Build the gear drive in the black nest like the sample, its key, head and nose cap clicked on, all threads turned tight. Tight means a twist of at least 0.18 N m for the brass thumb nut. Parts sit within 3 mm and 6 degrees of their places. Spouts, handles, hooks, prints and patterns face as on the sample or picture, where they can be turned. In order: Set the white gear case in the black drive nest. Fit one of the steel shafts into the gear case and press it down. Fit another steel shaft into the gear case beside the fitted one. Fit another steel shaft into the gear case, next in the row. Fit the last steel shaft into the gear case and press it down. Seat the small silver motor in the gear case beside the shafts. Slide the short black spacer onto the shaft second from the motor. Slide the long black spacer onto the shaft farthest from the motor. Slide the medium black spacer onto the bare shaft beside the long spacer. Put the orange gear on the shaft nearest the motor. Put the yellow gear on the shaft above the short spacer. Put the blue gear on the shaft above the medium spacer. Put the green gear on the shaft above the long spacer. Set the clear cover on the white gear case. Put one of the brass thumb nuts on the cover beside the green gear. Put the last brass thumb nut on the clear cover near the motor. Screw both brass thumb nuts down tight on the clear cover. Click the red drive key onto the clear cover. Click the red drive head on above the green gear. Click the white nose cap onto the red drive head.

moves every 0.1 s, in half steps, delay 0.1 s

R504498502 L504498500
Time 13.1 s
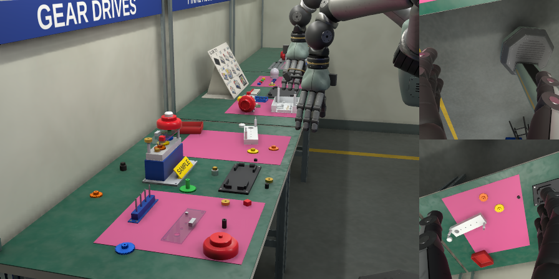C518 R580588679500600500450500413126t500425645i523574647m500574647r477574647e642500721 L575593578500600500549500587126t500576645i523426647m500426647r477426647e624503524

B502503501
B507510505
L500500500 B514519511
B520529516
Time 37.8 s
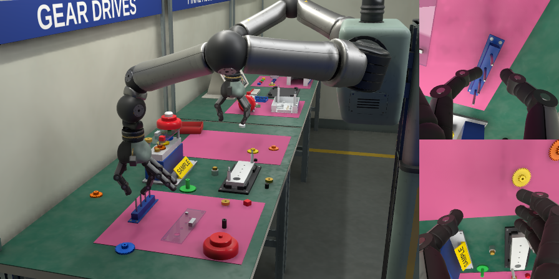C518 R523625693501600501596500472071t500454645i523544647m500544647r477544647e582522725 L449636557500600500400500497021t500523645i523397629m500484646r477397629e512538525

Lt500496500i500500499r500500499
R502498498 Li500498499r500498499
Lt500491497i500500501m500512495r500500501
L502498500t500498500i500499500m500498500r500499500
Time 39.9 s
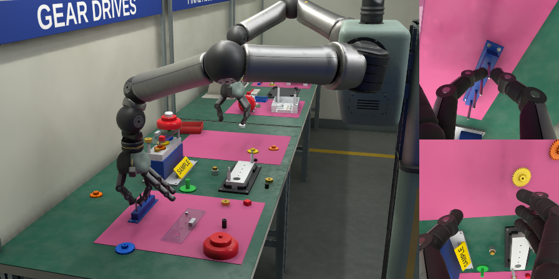C518 R523625692501600501596500472071t500454645i523544647m500544647r477544647e582522725 L448643555499600500400499496002t500510645i523397629m500491647r477397629e512543525

Lt500495497i500504503m500509495r500504503
Li500507506r500507506
L504494500t500493497i500506505m500509496r500506505
L504486500i500506505m500509497r500506505
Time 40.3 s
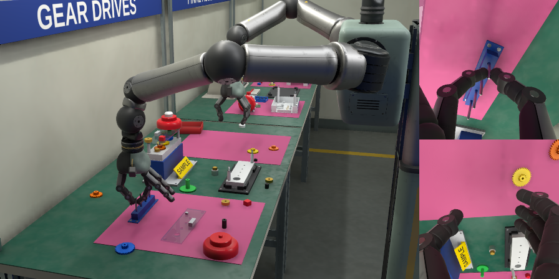C518 R523625692501600501596500472071t500454645i523544647m500544647r477544647e582522725 L448643555499600500400499496001t500510645i523402633m500492646r477402633e512543525

L502474500i500506505r500506505
L502462500
L517454513
L540456536
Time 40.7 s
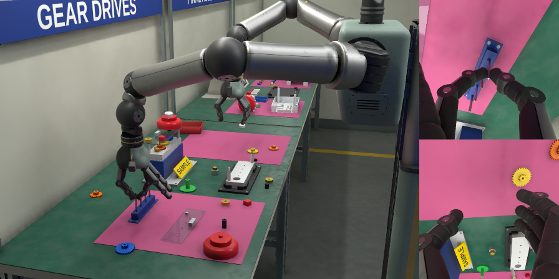C518 R523625692501600501596500472071t500454645i523544647m500544647r477544647e582522725 L449637556499600500400499496000t500509645i523408638m500491647r477408638e513539524

L559466555
L571482569
L576492572
L576496574
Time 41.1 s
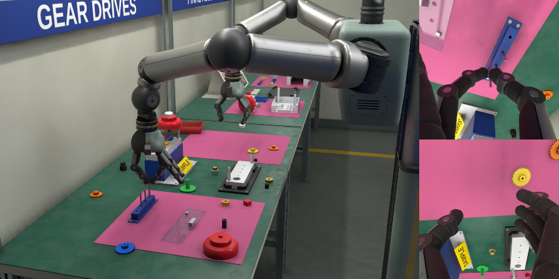C518 R523625692501600501596500472071t500454645i523544647m500544647r477544647e582522725 L462631569499600500400499496000t500509645i523410639m500491647r477410639e514536521

L576496574
L576496572e494486532
L576496572e494476542
L578496574e494484542
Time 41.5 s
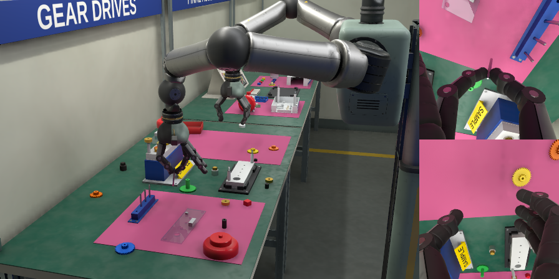C518 R523625692501600501596500472071t500454645i523544647m500544647r477544647e582522725 L478631585499600500400499496000t500509645i523410639m500491647r477410639e513532526

L578496574e492498544
L574496572e492500548
L574498570e495494556
L576496572e499482566
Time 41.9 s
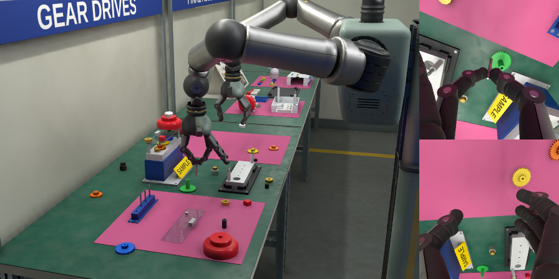C518 R523625692501600501596500472071t500454645i523544647m500544647r477544647e582522725 L494630601499600500400499496000t500509645i523410639m500491647r477410639e512531537

L576494572e501484570
L576496572e501496570
L576496572e504500572
L574496570
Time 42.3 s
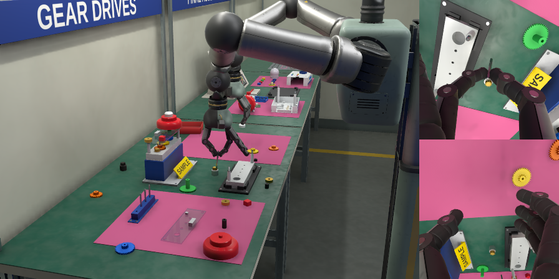C518 R524625693501600501596500472071t500454645i523544647m500544647r477544647e582522725 L511630618499600500400499496000t500509645i523410639m500491647r477410639e513529552

L571498569
L567502565
L557510553
L540522538
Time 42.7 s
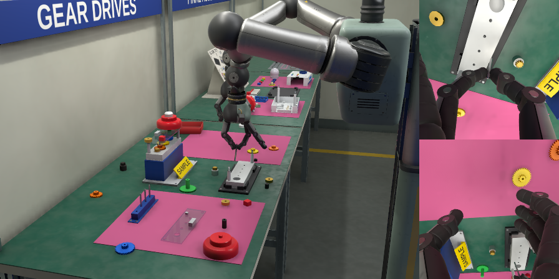C518 R523625693501600501596500472071t500454645i523544647m500544647r477544647e582522725 L526630633499600500400499496000t500509645i523410639m500491647r477410639e515531568

L521522517t500495499m500510496
L508510504
hold
hold
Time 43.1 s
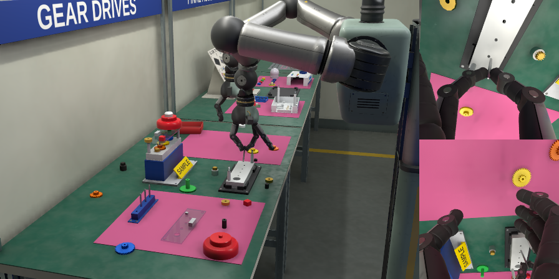C518 R523625693501600501596500472071t500454645i523544647m500544647r477544647e582522725 L530634637499600500400499496000t500510645i523410639m500492647r477410639e516533571

hold
hold
hold
L500498496
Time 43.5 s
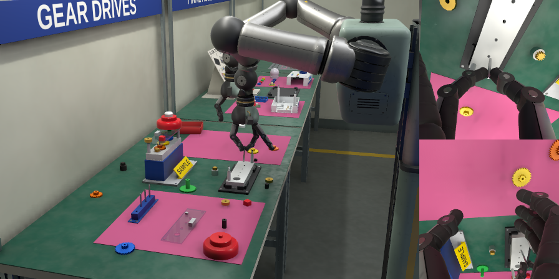C518 R524625693501600501596500472071t500454645i523544647m500544647r477544647e582522725 L530634637499600500400499496000t500510646i523410639m500492647r477410639e516533571

hold
hold
hold
L502510498500500494500
L500518500501500488500
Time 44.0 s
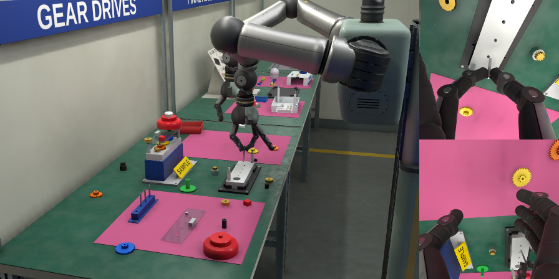C518 R523625693501600501596500472071t500454645i523544647m500544647r477544647e582522725 L530634637500600500400500496000t500510646i523410639m500492647r477410639e515534571

L500516500
L500508498500500498500
L502504500
L502504500
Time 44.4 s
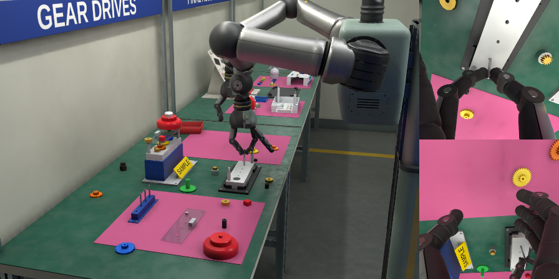C518 R523625693501600501596500472071t500454645i523544647m500544647r477544647e582522725 L530637637505600500400505496000t500510646i523410639m500492647r477410639e515536571

hold
L502502498
hold
hold
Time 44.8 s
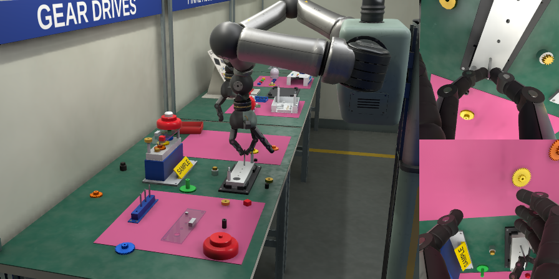C518 R523625693501600501596500472071t500454645i523544647m500544647r477544647e582522725 L530638637505600500400505496000t500509646i523410639m500492647r477410639e515537571

L500502498t500496498m500507497
Lt500499499m500503499
L502502496t500501500i500499500m500499500r500499500
hold
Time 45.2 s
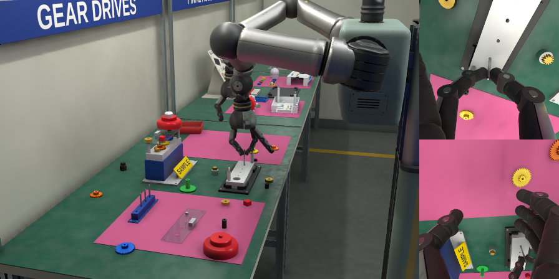C518 R524625693501600501596500472071t500454645i523544647m500544647r477544647e582522725 L530638638505600500400505496002t500510645i523410639m500491647r477410639e515537571

L502498496t500501500m500499500
L502494498t500501500i500499500m500499500r500499500
L502490498t500504500m500497500
L502486498500500502500t500507500i500497498m500494500r500497498
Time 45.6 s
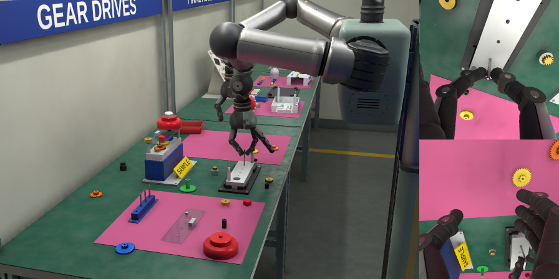C518 R523625693501600501596500472071t500454645i523544647m500544647r477544647e582522725 L530637637505600500400505496005t500512646i523408638m500489647r477408638e515536571

L502484498t500509500i500494496m500491500r500494496
L502482498500500502500t500511499i500495496m500490499r500495496
L500482498t500511499i500495496m500489499r500495496
L502482498500500502500t500512500i500496497m500488500r500496497
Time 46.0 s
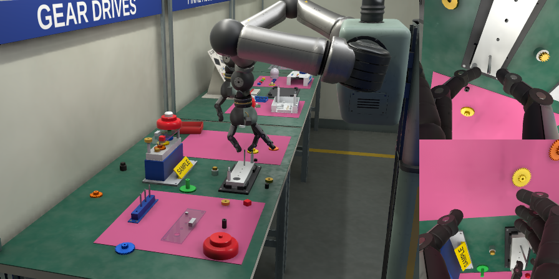C518 R523625693501600501596500472071t500454645i523544647m500544647r477544647e582522725 L530634637503600500400503496026t500522645i523406637m500479646r477406637e515534571

L506484498t500512500i500495496m500488500r500495496
L512488497500500502500t500513500m500488500
L516492497t500513500i500496497m500488500r500496497
L518496497502500502500t500511500i500496497m500491500r500496497
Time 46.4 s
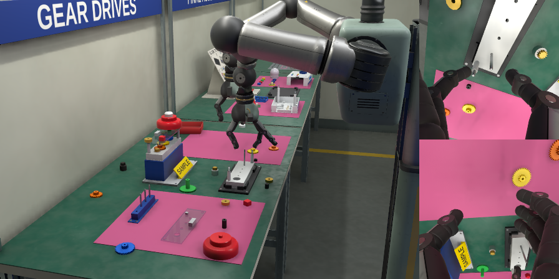C518 R523625693501600501596500472071t500454645i523544647m500544647r477544647e582522725 L531631637502600500400502496053t500536645i523403634m500465647r477403634e516533571

L518498497i500496496r500496496
L518500497500498502500i500496496r500496496
L520500497e504494510
L520500499500500502500i500496496r500496496
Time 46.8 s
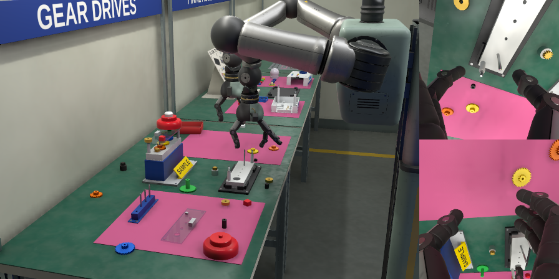C518 R523625693501600501596500472071t500454645i523544647m500544647r477544647e582522725 L535631637501600500400501495065t500542645i523401633m500460647r477401633e516532572

L518500499500500504500
L518500497
hold
hold
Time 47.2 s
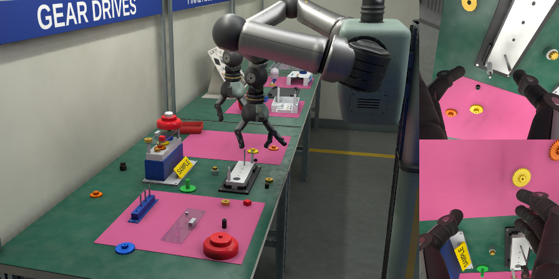C518 R524625693501600501596500472071t500454645i523544647m500544647r477544647e582522725 L538632637499600500400499495065t500543645i523402633m500459647r477402633e517532573

Li500496496r500496496
hold
L504498500
L510498500
L516500499i500496496r500496496e506490510
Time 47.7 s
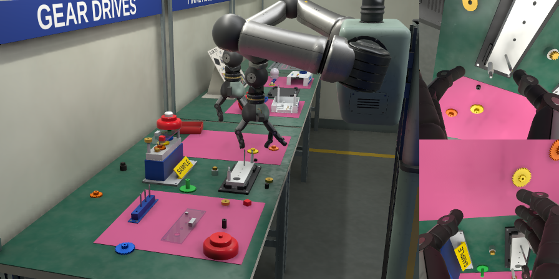C518 R523625693501600501596500472071t500454645i523544647m500544647r477544647e582522725 L539632638499600500400499495065t500543645i523402633m500459647r477402633e517532574

L516502499i500494494e509482512
L510502500r500494494e506484508
L504506498
L502510498i500496496
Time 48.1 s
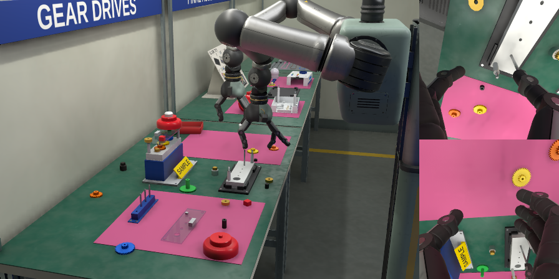C518 R524625693501600501596500472071t500454645i523544647m500544647r477544647e582522725 L541633638499600500400499495065t500543645i523401632m500459647r477401633e518529576

L500512498r500496496
L500514496
L502516496
L504518496
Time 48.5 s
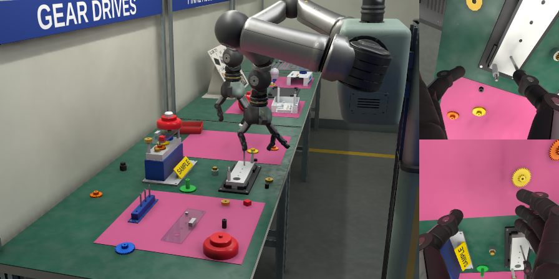C518 R524625693501600501596500472071t500454645i523544647m500544647r477544647e582522725 L541634638498600501400498495066t500543645i523402633m500459647r477401633e518530576

L504520496i500496496
L504522494r500496496
L504524492
L504524492
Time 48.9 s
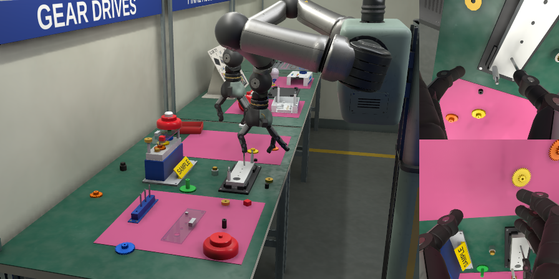C518 R524625693501600501596500472071t500454645i523544647m500544647r477544647e582522725 L541637638497600501400497495066t500543645i523402633m500459647r477402633e518532577

L506522494i500496496
L506518494r500496496
L506518494
Lt500499501
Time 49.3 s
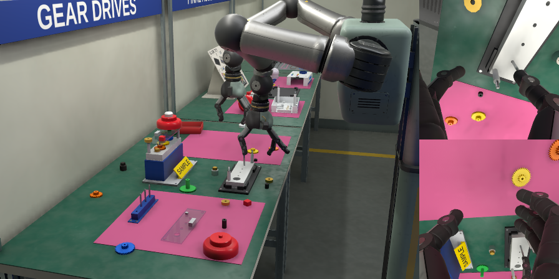C518 R524625693500600501596500472071t500454645i523544647m500544647r477544647e582522725 L541638637496600501400496495066t500543644i523402633m500459647r477402633e518532577

Li500496496
Lr500494494
L504514496t500498501i500495496m500502500r500495496
L504498494t500495501m500505500
L500480492t500499501m500509500
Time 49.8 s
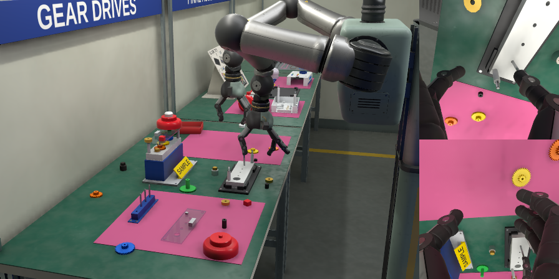C518 R524625693501600501596500472071t500454645i523544647m500544647r477544647e582522724 L541638637496600500400496495064t500543644i523400632m500461647r477399631e518532577

L479460479m500511500
L456450460m500512500
L439464443t500501500m500512500
L427484436m500512500e486482425
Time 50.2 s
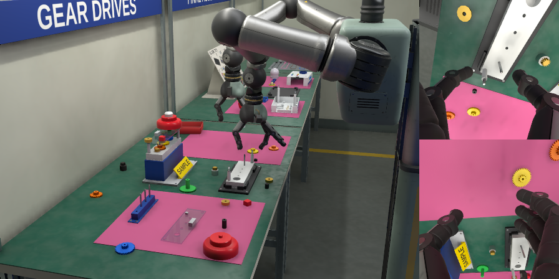C518 R524625693501600501596500472071t500454645i523544647m500544647r477544647e582522725 L532629630499600501400499495050t500542645i523398630m500474647r477397629e515527565

L421498432t500496500m500505499
L419504432t500481497i500501501m500520492r500502502
L423506432t500497500i500499499m500502500r500500499
L421506432t500498500m500501502
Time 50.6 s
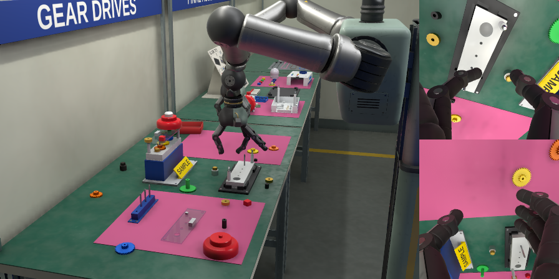C518 R523625693501600501596500472071t500454645i523544647m500544647r477544647e582522725 L514630615499600501400499495026t500533644i523399631m500489643r477398630e513526548

L423506434t500500501r500499499
L421506432t500494500e502500450
L421506432t500490500
L423504434t500488500
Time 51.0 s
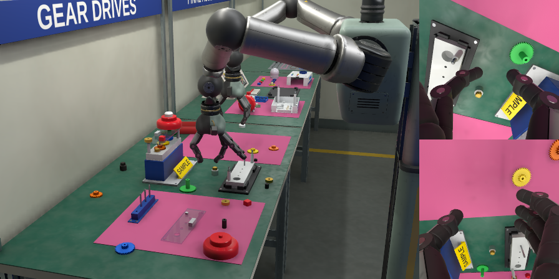C518 R523625692501600501596500472071t500454645i523544647m500544647r477544647e582522725 L496632601499600501400499495029t500531645i523399631m500484647r477399631e513526536

L423506432t500488500
L421506432t500494498i500499499m500511495r500499499
L423506434t500481492i500501501m500531483r500501501
L423506434500502502500t500499500i500498498m500498500r500498498e499520480
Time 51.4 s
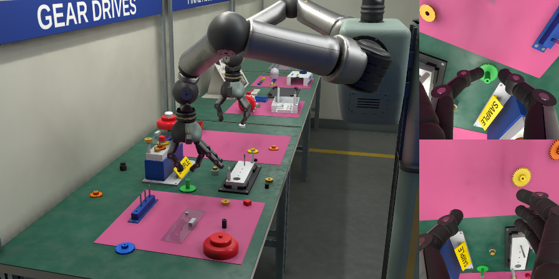C518 R523625692501600501596500472071t500454645i523544647m500544647r477544647e582522725 L479633586500600501400500495006t500519643i523400631m500495642r477400631e514528528

L421506432t500499502e497524486
L421506434e496522496
L425504436e492532502
L431504441i500497497r500497497
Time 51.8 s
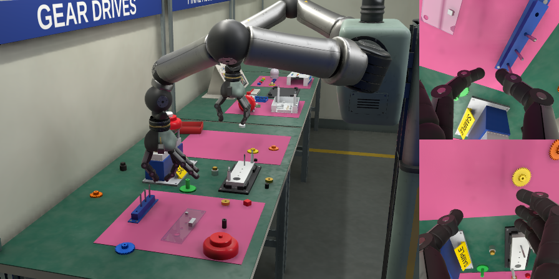C518 R523625692501600501596500472071t500454645i523544647m500544647r477544647e582522725 L461635571499600501400499496015t500518645i523399631m500485646r477399631e513533525

L441504449m500499501
L454502462
L475500477
L496498494
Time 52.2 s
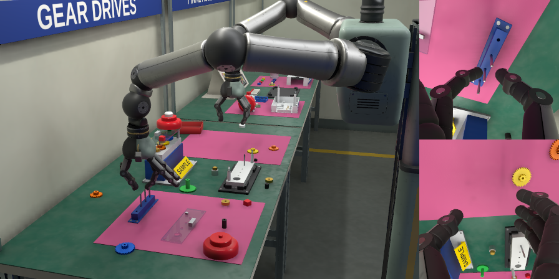C518 R523625692501600501596500472071t500454645i523544647m500544647r477544647e582522725 L450636563499600501400499496016t500518645i523399631m500484647r477399631e512536527

hold
hold
hold
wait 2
L504498502
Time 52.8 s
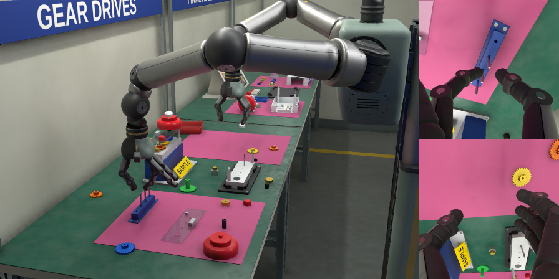C518 R523625692501600501596500472071t500454645i523544647m500544647r477544647e582522725 L451636563499600501400499496016t500518645i523399631m500484647r477399631e512536527

hold
hold
hold
L502514500
L502530500498500498500
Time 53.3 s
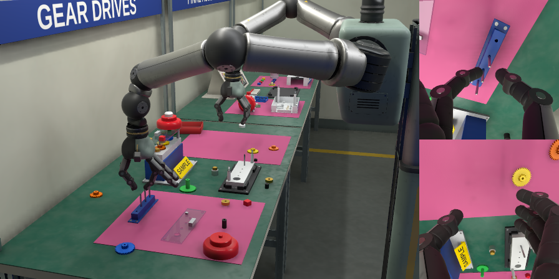C518 R523625692501600501596500472071t500454645i523544647m500544647r477544647e582522725 L451636563499600501400499496016t500518645i523399631m500484647r477399631e512537527

L502536498
L502530500e494534506
L504516498
hold
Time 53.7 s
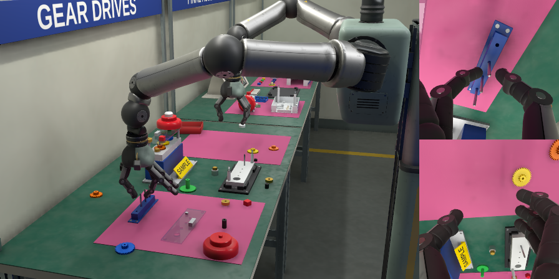C518 R523625693501600501596500472071t500454645i523544647m500544647r477544647e582522725 L451643563500600500400500496016t500518645i523399631m500484647r477399631e511542529

hold
hold
L502498502
hold
